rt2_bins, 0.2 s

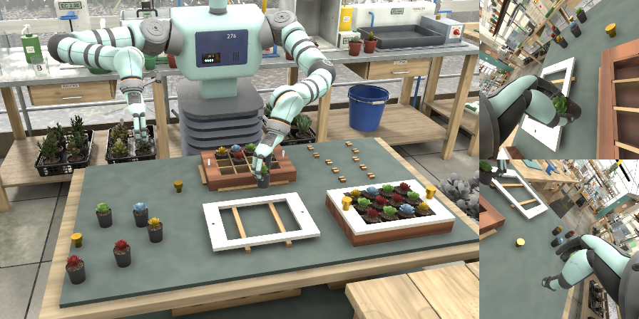R 499 -301 174, 0 0 -100, 100 -1 0, 51, tips 13 8 104, 18 71 105, 3 71 105. L 640 11 87, 0 0 -100, -71 71 0, 32, tips 13 -15 105, 18 -60 105, 3 -60 105. Base. Camera 1617 -262 699, -85 18 -49, 21 98 0

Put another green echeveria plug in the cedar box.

0 128 128 128 128 128 128 95 128 128 128 128 128 128 128 128 128 115 121 154 128 128 128 200 128 128 128 128 128 128 128 128 128 128 128 128
